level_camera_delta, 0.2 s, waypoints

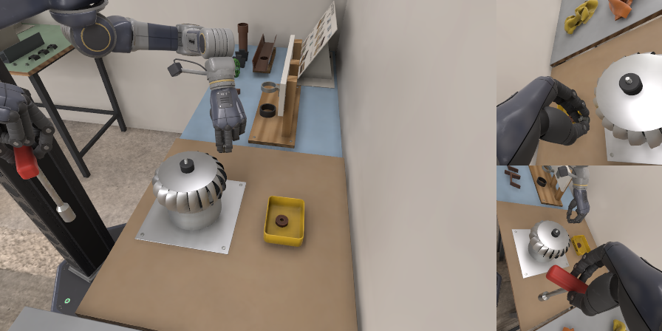R -327 280 327, 0 100 0, 83 0 55, 16, tips 15 29 124, 24 61 125, 6 61 126, -10 43 56, -22 41 51. L -62 468 564, 1 100 0, -20 0 98, 3, tips 15 -37 124, 24 -55 125, 5 -54 125, -10 -43 56, -22 -41 51. Base. Camera 665, 0 69 72, 100 0 0

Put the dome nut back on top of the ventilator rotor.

R500500500500500500485t503525491i497489496m500488495r500500500l500500500 L459477482500493501497t501489496i498506497m501505498r500500501l500500500
